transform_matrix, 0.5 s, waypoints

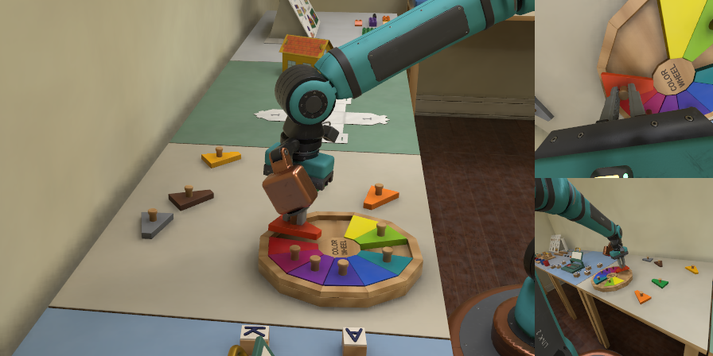R 526 346 70, 7 -1 -100, -100 5 -7, 16. Camera 117 1372 632, 37 -83 -41, -91 -41 0
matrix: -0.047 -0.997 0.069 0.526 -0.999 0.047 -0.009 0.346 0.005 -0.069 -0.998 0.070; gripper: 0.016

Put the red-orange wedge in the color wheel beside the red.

matrix: -0.048 -0.996 0.069 0.523 -0.999 0.047 -0.018 0.345 0.014 -0.070 -0.997 0.062; gripper: 0.000
